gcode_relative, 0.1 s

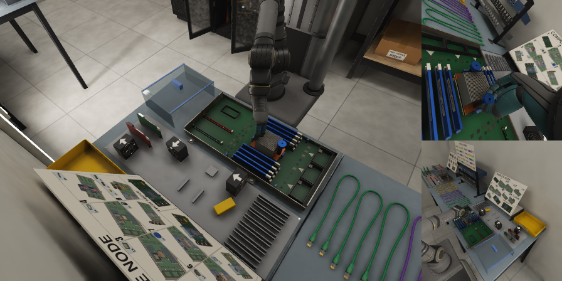R 386 143 79, -1 0 -100, 84 54 0, 18, tips 12 25 104, 18 55 105, 3 55 105. Base. Camera 823 341 684, -42 -40 -81, -63 77 -5

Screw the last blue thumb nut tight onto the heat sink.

G91 G1 X0.0 Y0.0 Z0.0 A0.1 B0.1 C-10.9 S2.7
